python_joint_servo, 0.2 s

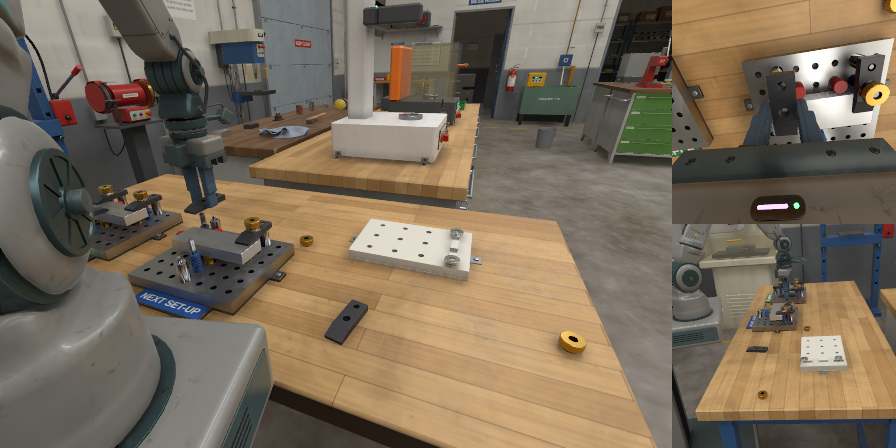R joints -28 25 -17 120 11 36 22, 477 99 116, 1 -1 -100, -32 -95 1, 27. Torso joints 542. Base. Camera -71 -238 342, 89 13 -44, 13 -99 -3
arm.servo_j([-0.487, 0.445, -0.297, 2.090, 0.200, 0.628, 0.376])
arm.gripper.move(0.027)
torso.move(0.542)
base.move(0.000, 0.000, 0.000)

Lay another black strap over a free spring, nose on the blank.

arm.servo_j([-0.480, 0.449, -0.269, 2.094, 0.203, 0.618, 0.332])
arm.gripper.move(0.017)
